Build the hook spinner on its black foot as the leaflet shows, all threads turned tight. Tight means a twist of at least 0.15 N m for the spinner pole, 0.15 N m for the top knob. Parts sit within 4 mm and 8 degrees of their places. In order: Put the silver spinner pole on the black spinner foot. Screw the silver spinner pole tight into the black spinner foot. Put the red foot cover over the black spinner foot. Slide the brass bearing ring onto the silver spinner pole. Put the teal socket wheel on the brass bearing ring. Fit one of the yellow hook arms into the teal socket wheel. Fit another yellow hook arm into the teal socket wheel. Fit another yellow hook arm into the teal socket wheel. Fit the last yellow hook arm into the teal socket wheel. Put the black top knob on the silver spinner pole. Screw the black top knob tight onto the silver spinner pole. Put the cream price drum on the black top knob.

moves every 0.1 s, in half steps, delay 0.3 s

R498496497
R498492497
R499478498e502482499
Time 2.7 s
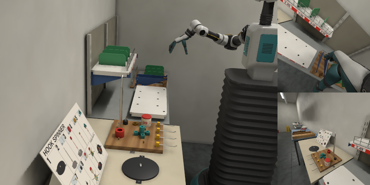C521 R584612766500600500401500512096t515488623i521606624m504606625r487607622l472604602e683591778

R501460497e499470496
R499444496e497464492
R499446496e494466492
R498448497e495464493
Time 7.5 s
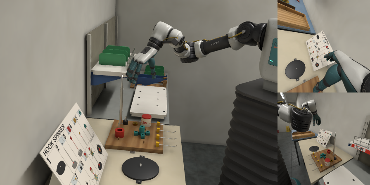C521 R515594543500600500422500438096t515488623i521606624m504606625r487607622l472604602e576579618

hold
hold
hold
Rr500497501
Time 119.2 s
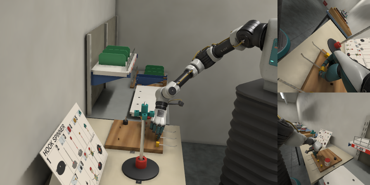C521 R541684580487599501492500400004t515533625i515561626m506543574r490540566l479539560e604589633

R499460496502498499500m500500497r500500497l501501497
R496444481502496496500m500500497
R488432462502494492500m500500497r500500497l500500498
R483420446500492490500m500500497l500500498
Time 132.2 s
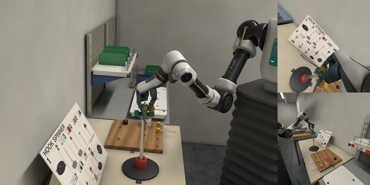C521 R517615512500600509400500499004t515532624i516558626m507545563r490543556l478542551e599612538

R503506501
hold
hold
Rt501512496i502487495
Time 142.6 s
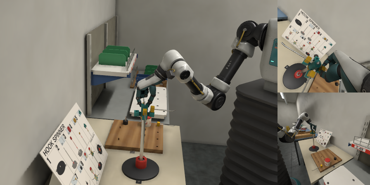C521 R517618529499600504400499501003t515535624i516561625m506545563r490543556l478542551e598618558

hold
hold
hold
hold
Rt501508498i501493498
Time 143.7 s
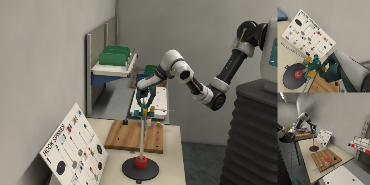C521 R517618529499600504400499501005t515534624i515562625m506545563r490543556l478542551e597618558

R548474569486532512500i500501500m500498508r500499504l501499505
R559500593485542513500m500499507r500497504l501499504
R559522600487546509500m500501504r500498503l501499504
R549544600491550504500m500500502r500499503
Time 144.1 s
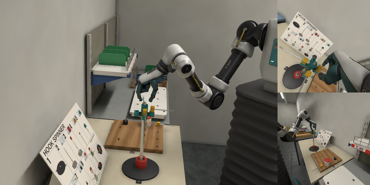C521 R519611531497600502400497506014t515527624i515568625m507544566r490542558l478540554e596617559

R537558593494550502500m500501502r500500502
R528570587496550498500r500500502l500500501
R523574586497552495500r500501502
R519576587498552494500
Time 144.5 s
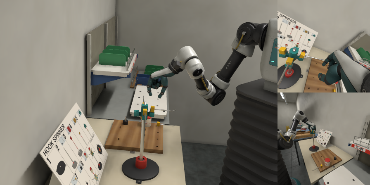C521 R531616552489599494408492539015t515526624i515568625m507543573r490539563l479539559e606621585

R516576584501550494500
R515578582501550494500
R516580584501550494500
R513578583499548496500
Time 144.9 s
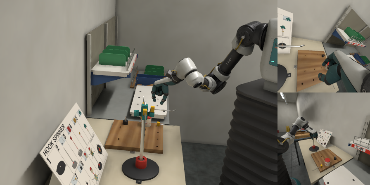C521 R536632572489599495429496570015t515526624i515568625m507544574r490540566l478539560e612614609

R515578585501550497500
R515578585501552497500
R513576583501550497500
R513574583499548498500
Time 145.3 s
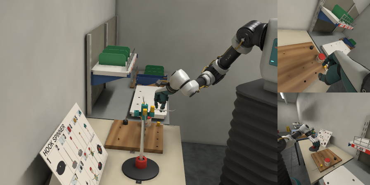C521 R539649590492600499458498591015t515526624i515568625m507544574r490540566l478539560e614606622

R514568577498546501500
R511558555500532500500
R508544529500518500500
R503524508
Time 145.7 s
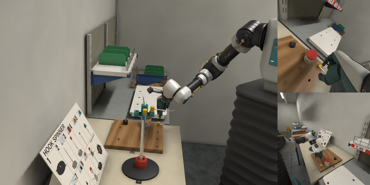C521 R542667609494600501494499600015t515526624i515568625m507544574r490540566l478539560e613602626

R500506500500502500500
hold
R501496497
R501498497
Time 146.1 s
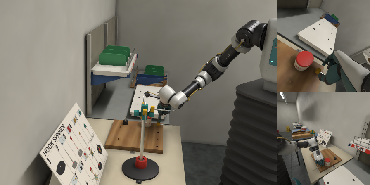C521 R544677618494600501511500599015t515526624i515568625m507544574r490540566l478539560e614603624

R498510497
R494522495
R495528496
R498526497
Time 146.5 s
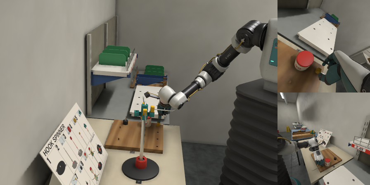C521 R544677618494600501511500599015t515526624i515568625m507544574r490540566l478539560e614603624

R501514497
R501502497
hold
hold
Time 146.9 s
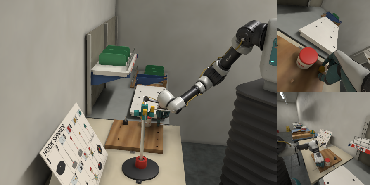C521 R543684617494600501511500599015t515526624i515568625m507544574r490540566l478539560e615608619

hold
hold
R499496498
R498496497
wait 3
R502498499t501504500i500496500
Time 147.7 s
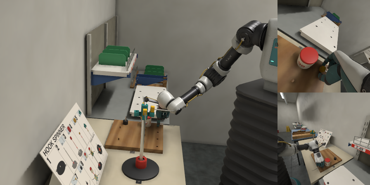C521 R543684617494600501511500599015t515526624i515568625m507544574r490540566l478539560e615609618

hold
Rt500504500i500496500
Rt500504500i500496500
Ri500496500
Rt500503500i500496500
Rt500503500i501495500
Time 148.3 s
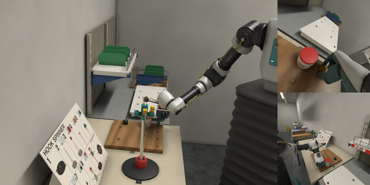C521 R543684617494600501511500599009t515529624i515564625m507544574r490540566l478539560e615609618

Rt500504500i500501500
Rt500502499i500497499
Rt500507498i501491497m500500498r500500498l500500498
Rt501511496i502485495m500500497r500500497l501500497
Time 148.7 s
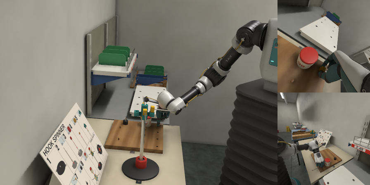C521 R543684617494600501511500599005t515532624i516561626m507544574r490540566l478539560e615609618

Rt501513496i502485495m500500497
R501488497m500500497r500500497l501501497
R501468497m500500497r500500497
R494448487499492496500m500500497l500500498
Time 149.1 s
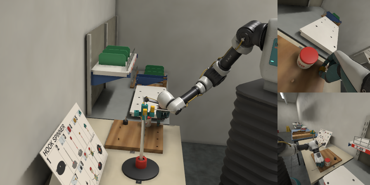C521 R543684617494600501511500599003t515534624i516560625m507544573r490540564l479539558e615609618

R482438466498476489500m500500497r500500497l500500498
R466428448499462484500
R453422435498452482500m500500497r500501497l500501498
R442418430498442482500
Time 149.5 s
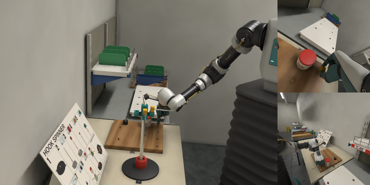C521 R543678616495600500509500600003t515534624i516560625m507544569r490540561l479540555e613605622

R440420430497438485500m500500497l500501498
R441424432495436489500m500500497r499501499
R440426430494432492500
R443430432495430493500
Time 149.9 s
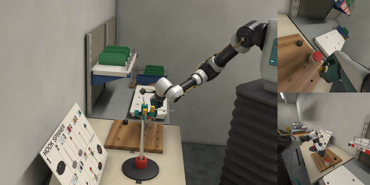C521 R534662604507600499475503597003t515534624i516560625m507544566r490541558l479541553e606603621

R448436431497428495500m500501499r500501499l500501499
R455442431496428498500
R459446433497430499500
R463446436496430501500
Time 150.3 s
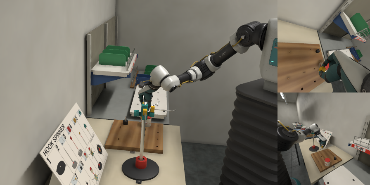C521 R521647590515599501432509573003t515534624i516560625m507544563r490541557l478541551e597601618

R467448435496430501500
R472452434496430501500
R476454434493430500500
R482454432491428501500
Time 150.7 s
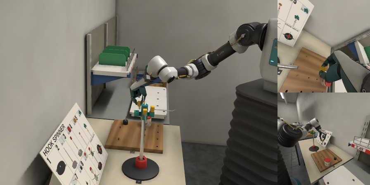C521 R512635576514599507405511529004t515534624i516560625m507545562r490542556l478542551e591599616

R488456433492430503500
R493458430492430503500
R499462425494430502500
R504464422494430502500
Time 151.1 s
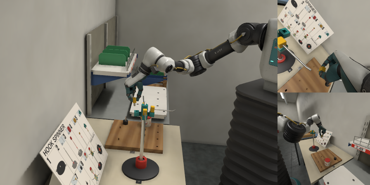C521 R506626562510599509403511477004t515534624i516560625m507545562r490542556l478542551e585595614

R509466421491430501500
R513466423491430501500
R516466421493430500500
R518470424494432502500
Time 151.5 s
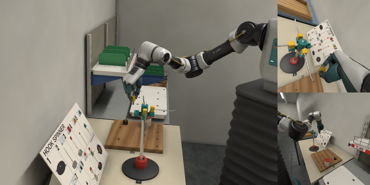C521 R505618547504600507428508431004t515534624i516560625m507545562r490542556l478542551e579596606

R519472426494432502500
R517482440496444501500
R512502460496464501500
R508512480497480499500
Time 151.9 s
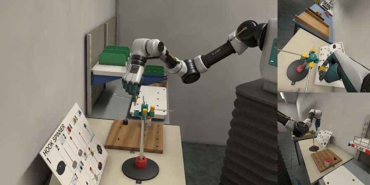C521 R507612530501600503471503404004t515534624i516560625m507545562r490542556l478542551e573597589

hold
hold
R503498501t502514496i502487496r500501500
hold
